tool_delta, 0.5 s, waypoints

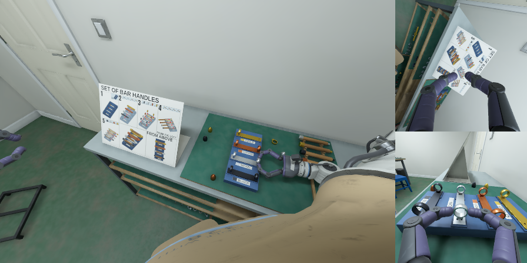R 253 543 311, -92 20 34, 34 -6 94, 25, tips 0 -22 130, 0 19 131. L -439 281 204, 22 67 71, -33 -64 70, 14, tips 0 16 146, 0 -15 147. Base. Head -26 49. Camera 1411, 0 75 66, 100 0 0

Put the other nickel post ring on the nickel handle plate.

R496500501500500500485t500502499i500496498 L500500500500500500499t500500500i500500500 B500500500
